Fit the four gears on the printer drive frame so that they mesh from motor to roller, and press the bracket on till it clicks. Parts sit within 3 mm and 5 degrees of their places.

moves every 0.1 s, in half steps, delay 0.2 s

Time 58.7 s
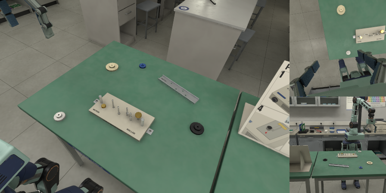C549 R414566373500600499592500460138e404460293

hold
B500498498
B501492494
B501484489
B501477484
B502472480
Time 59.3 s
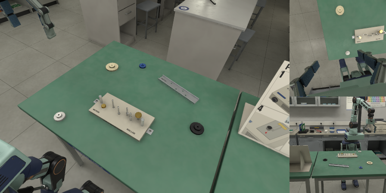C549 R416566372500600499591500459138e406460293

B502469478
B502468477
B502470478
B502473480
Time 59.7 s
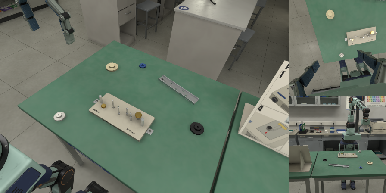C549 R435566366500600499588500453138e418460288

B501479484
B501485489
B500493495
hold
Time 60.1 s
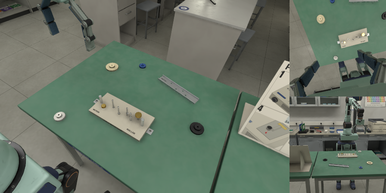C549 R450566360499600499586500448138e429460283

hold
hold
hold
hold
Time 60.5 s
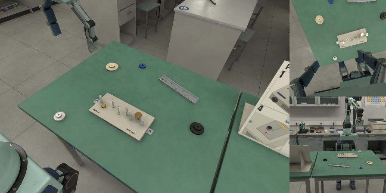C549 R451566360499600499585500448138e431460282

R502516516500512500460
R507532535500526500460
R508542547500534500460
R509544551502536500460
R509544549502536500460
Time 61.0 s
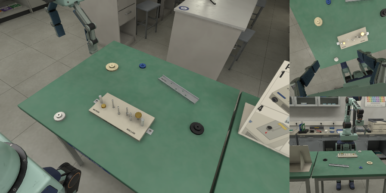C549 R452569363499600499580500440133e432461287

R509544549500536500460
R509546551502536500460
R509546551502536500468
R509544549502536498500
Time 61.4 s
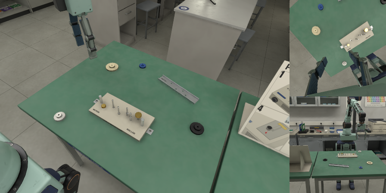C549 R454579374499600499561500421078e435465301

R509544551502538498500
R509546551502538500500
R509546549502536500500
R507544549502536500500
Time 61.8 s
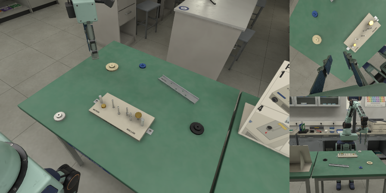C549 R455588384500600499540499408047e436471315

R507544551502536498500
R509546551502536498500
R509546551502538500500
R509544549502538500500
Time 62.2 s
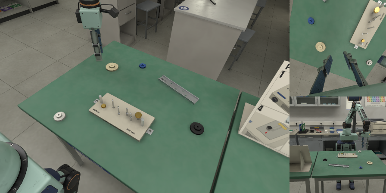C549 R457599396499600499509499400047e436479327

R509546549502536500500
R509546551502536500500
R509546551502536500500
R507544549502536498500
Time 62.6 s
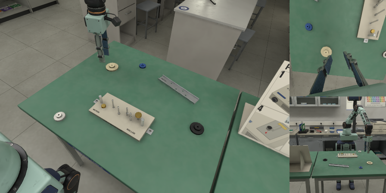C549 R460609407499600499481499402047e436490338

R507544549502536498500
R506538543502526500500
R507530533502516500500
R504516518
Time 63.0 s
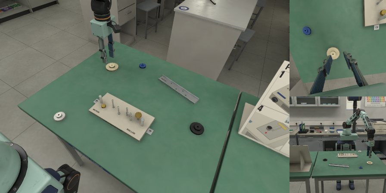C549 R461619418500600499455499411047e436503348

R501506506
hold
R500500500
hold
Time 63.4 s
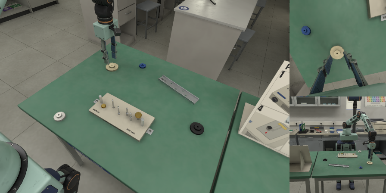C549 R462623423500600500448500414047e436509351

hold
R500514502
R502530502
R502538502
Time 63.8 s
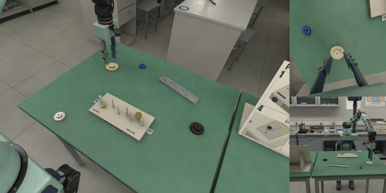C549 R462623423500600500449500414047e436509351

R502534502
R500528502
R500524500
R500514500
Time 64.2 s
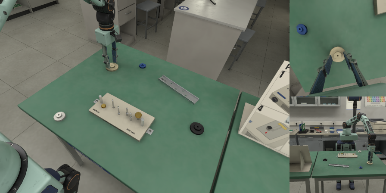C549 R463631423500600500449500414047e437513353

hold
hold
R500504498500500500460
R500504498500500500460
R500504500500500500460
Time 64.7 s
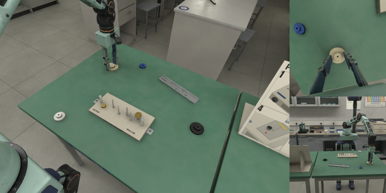C549 R462633423500600500449500414047e437515354

R500504500500500500460
R500504498
hold
hold
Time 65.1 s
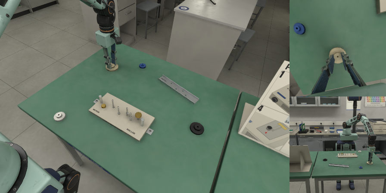C549 R462633423500600500449500414028e437515354

hold
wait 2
R500480496
R503456490
R505440468
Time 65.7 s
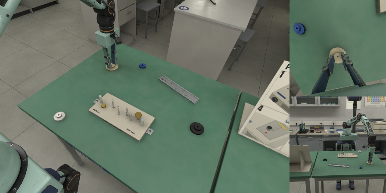C549 R462633423499600500449500414027e437515354

R510448441
R514460417
R515470401
R516474393498500500500
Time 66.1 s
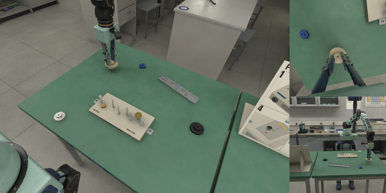C549 R464623416500600501449500414027e437503348

R518474391
R518476391
R518478391
R518480391
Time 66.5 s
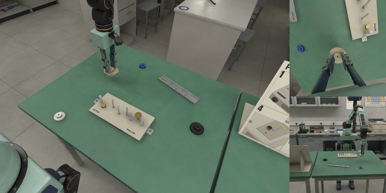C549 R467616394500600501449501414027e437487335

R518484391
R518490395
R517498405
R512510431
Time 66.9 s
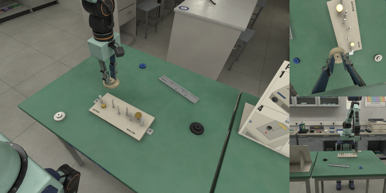C549 R471612370500600501449501414027e439476321

R508518457
R504516482
R501510494
R500504500
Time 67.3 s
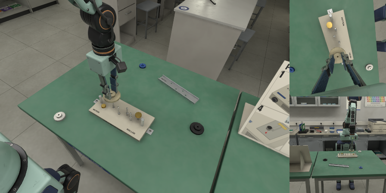C549 R474614354500600501449500414027e441472315

hold
hold
R500504502
R500508502
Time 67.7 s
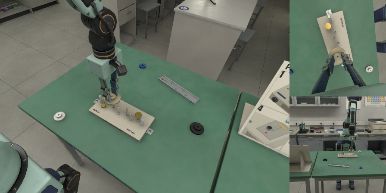C549 R474615353500600500449500414027e442472315

R500508500
R500504500
R500506500
R500508500
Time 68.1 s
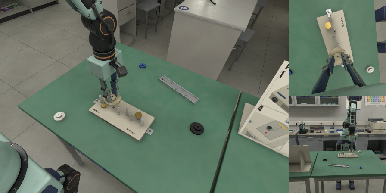C549 R474616353500600500449500414027e442473316

R500510500
R500510500
hold
R500502500
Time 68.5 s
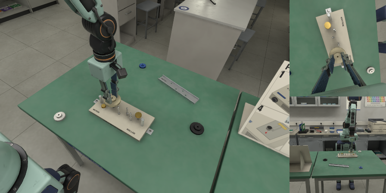C549 R474618353500600500449500414027e443474318

hold
hold
R500514500
R500530500
R500538500
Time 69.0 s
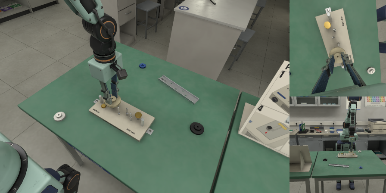C549 R474619353500600500449500414027e443474318

R500538500
R500532500
R500526500500500500520
R500514500
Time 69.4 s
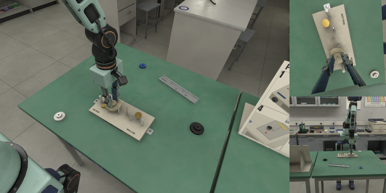C549 R474626353500600500448500414027e446478323

hold
hold
hold
R500506500500500500497
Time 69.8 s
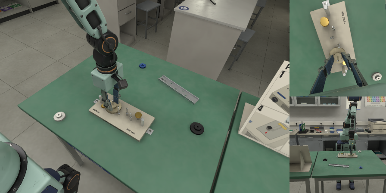C549 R474629354500600500449500414045e448480325

hold
R500506498500500500496
hold
hold
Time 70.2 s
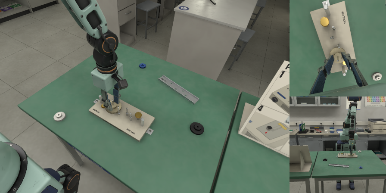C549 R474629354500600500449500414043e448480325

R500506500
hold
hold
hold
